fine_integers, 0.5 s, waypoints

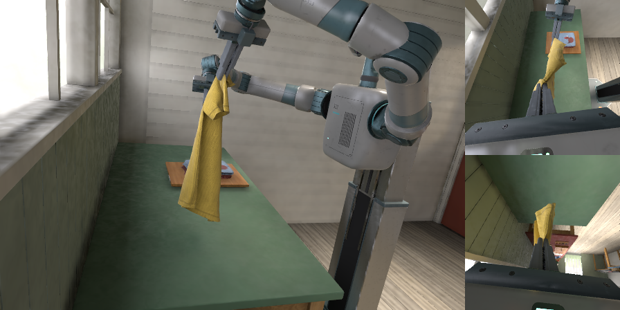R 640 -110 399, 16 73 -66, -98 20 -1, 3. L 669 170 554, 11 -55 -82, -98 -19 -1, 3. Base. Camera 897 1047 590, -30 -91 -28, -95 27 12
63958,-10998,39871,-15161,18525,6684,258,66923,17025,55446,20711,-17178,6517,284,0,0,0

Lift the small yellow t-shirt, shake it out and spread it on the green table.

65385,-14239,48386,-18190,19069,5744,0,66120,19515,51991,19664,-19098,5133,72,5,0,-2
